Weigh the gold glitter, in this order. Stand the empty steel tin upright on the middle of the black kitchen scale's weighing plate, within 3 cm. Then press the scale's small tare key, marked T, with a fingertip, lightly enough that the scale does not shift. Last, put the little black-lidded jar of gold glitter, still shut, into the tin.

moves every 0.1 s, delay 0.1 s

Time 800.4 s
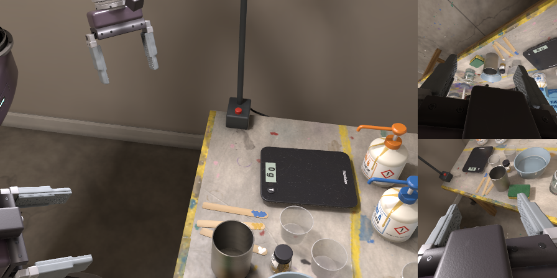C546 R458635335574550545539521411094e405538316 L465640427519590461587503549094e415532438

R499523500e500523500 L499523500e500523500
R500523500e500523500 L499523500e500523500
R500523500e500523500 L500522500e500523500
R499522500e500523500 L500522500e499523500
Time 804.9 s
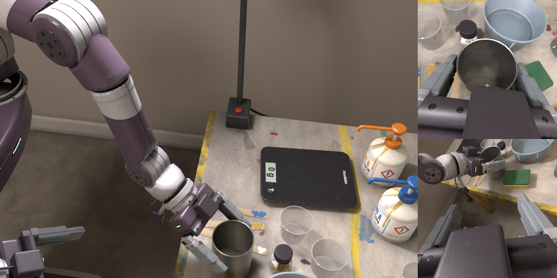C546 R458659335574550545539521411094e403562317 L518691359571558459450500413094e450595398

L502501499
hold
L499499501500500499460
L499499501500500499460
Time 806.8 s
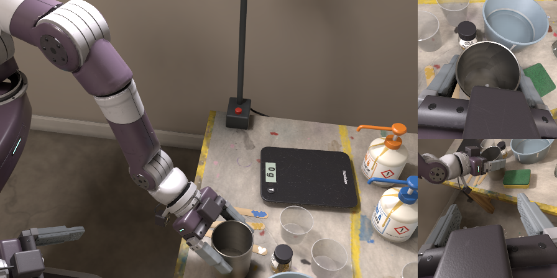C546 R458659335574550545539521411094e403562317 L520692358571558459450500413083e450597398

hold
L500490501
L501479503
L504467507500499500500
L508461512500497500500
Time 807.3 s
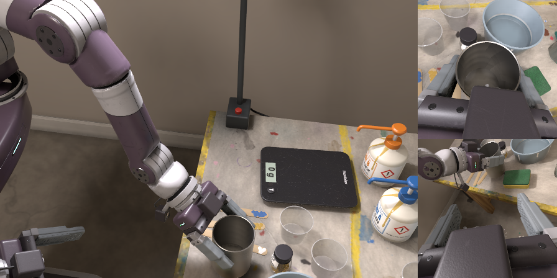C546 R458659335574550545539521411094e403563317 L520684359571557460451500413083e449591400

L517463522500494500500
L525469531500492500500
L531481538500491500500
L533491542500490500500
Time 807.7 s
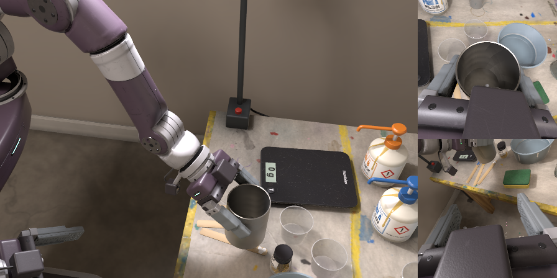C546 R458659335574549545539521411094e403563317 L528673369574558466458500409083e447584405

L533498544500490500500
L533498544500490499500
L534499544500490499500
L534498543500490499500
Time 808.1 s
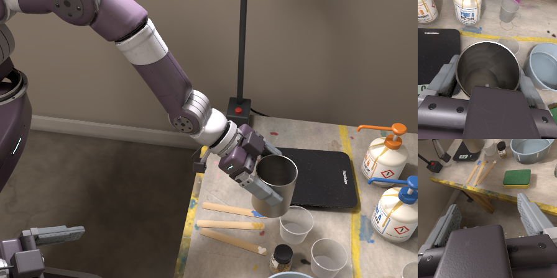C546 R458659335574550545539521411094e403562317 L543672387578558476471500404083e453586412

L533499543500491500500
L533499543500491500500
L531505541500491499500
L528511537500493499500
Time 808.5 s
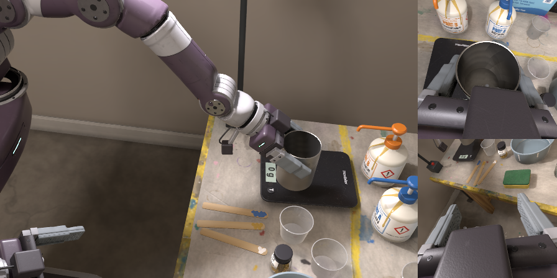C546 R458659335574550545539521411094e403562317 L559673406581558488485500401083e461593421

L521519530500495499500
L515524522500496499500
L508523513500497499500
L504516506
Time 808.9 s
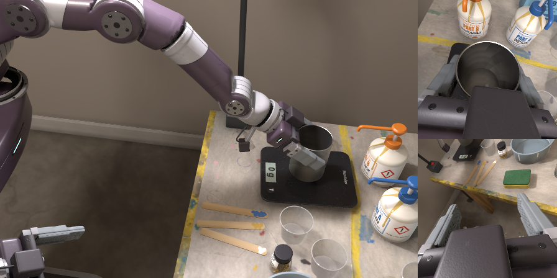C546 R458659335574550545539521411094e403562317 L567682416582557492491500400083e466604425

L500508502
hold
L499499500
hold
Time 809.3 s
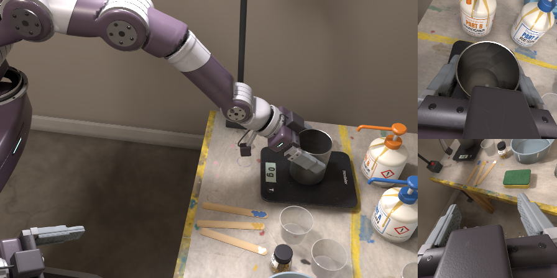C546 R458659335574550545539521411094e403562317 L567684416582557493491500400083e467607425

hold
L499502501
L500505502
L500507502500499500500
L500506502500499500511
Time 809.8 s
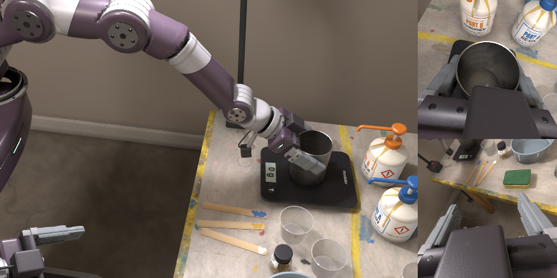C546 R458659335574550545539521411094e403562317 L568686417582557493491500400083e467608425

L500503501
hold
hold
hold
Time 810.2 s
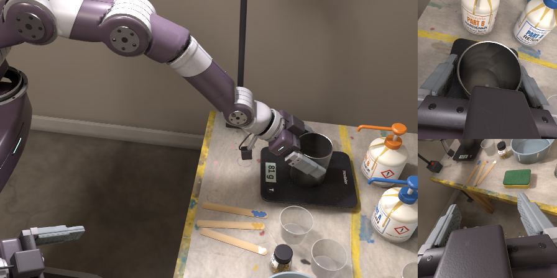C546 R458659335574550545539521411094e403562317 L568687417582557493492500400094e467610425

hold
L490498501
L480498502
L467496503
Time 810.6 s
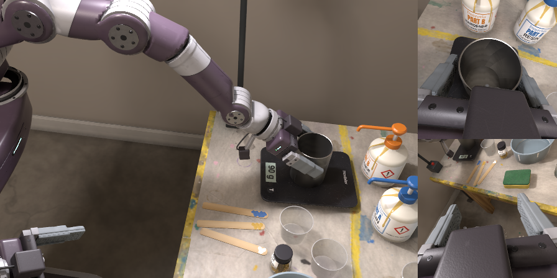C546 R458659335574550545539521411094e403562317 L565687417582557493492500400094e467609425

L458497502500500500475
L454502495501502502500
L458510487501503503460
L471518477501505505460
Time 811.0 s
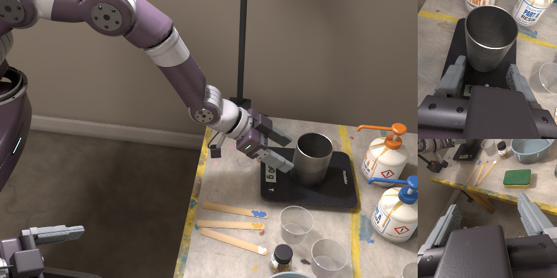C546 R458659335574550545539521411094e403563317 L547688416581559492490500401048e460598424

L484523471500506506460
L493519474500505505471
L495513483500503503500
L497505492
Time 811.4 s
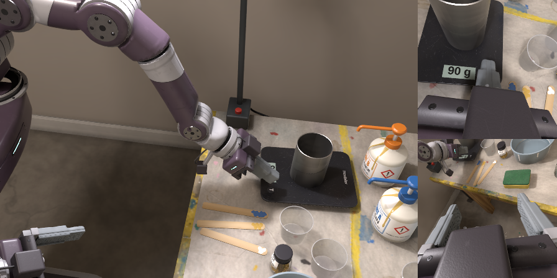C546 R458659335574550545539521411094e403562317 L542697405576564487483500401000e461602419

L498501498
hold
L499499500
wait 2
L500505501
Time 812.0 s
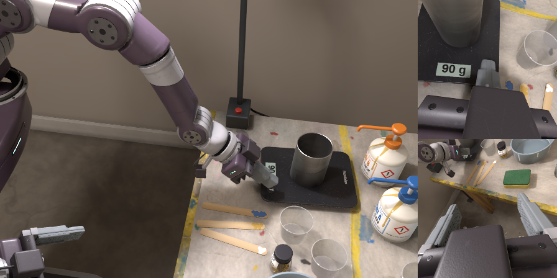C546 R458659335574550545539521411094e403562317 L542697405576564487483500401000e461602419

L500512501
L499513501
L499509501
L499505501
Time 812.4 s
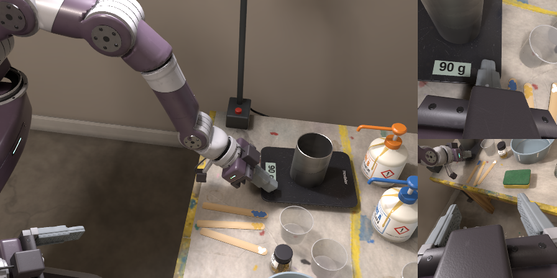C546 R458659335574550545539521411094e403562317 L542702405576564487483500401000e462605419

hold
hold
hold
L499493499500501502500
L498482495501501503500
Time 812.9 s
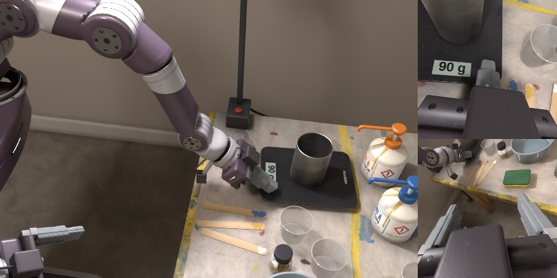C546 R458659335574550545539521411094e403563317 L543702405576564487483500401000e462606419

L499467487501502504500
L498461476501504504520
L497467462501507505500
L496480451501510506536
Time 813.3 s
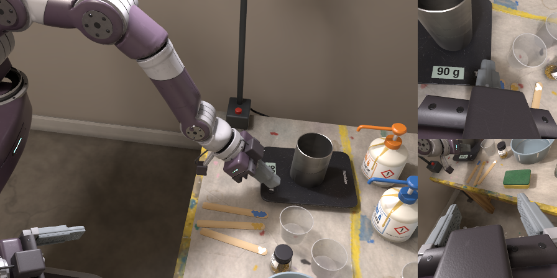C546 R458659335574550545539521411094e403562317 L542689398572568484479500402013e458594415

L496490444501511506500
L495497442501511505515
L495499444501510504500
L494499449501509504505
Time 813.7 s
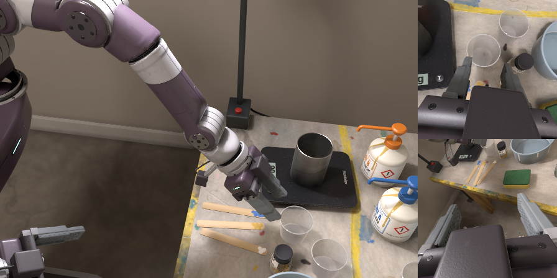C546 R458659335574550545539521411094e403562317 L541686378564573477466500406051e457594408

L495499460501507503500
L496500473501505502500
L497500486
hold
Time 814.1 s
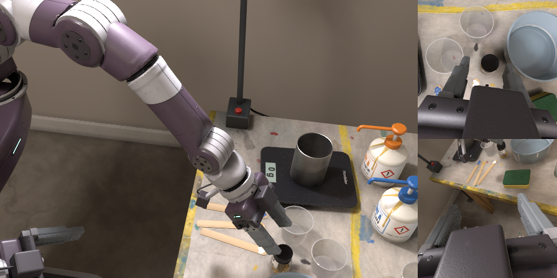C546 R458659335574550545539521411094e403562317 L539686361558577473457500410056e457598400

hold
L498498500
hold
L499499500
